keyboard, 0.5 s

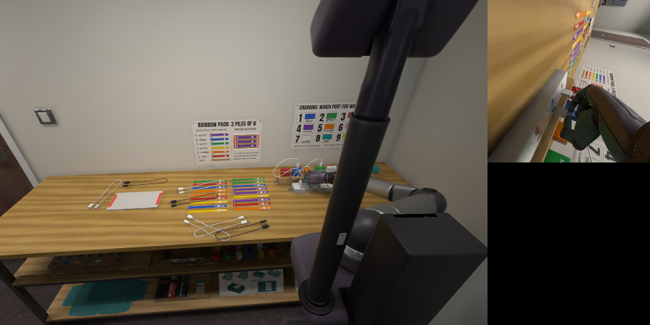R 374 757 1063, -6 49 87, -100 0 -7, 4, tips 17 32 106, 18 59 108, 7 43 73, -10 40 65, -21 39 58. Base. Camera 823, 0 52 85, 100 0 0

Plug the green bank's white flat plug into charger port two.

> d1 f12 s1 x4 thumb 0 8 -4 index 1 -6 -5 middle 0 0 -5 ring 0 0 -4 little 0 0 -3
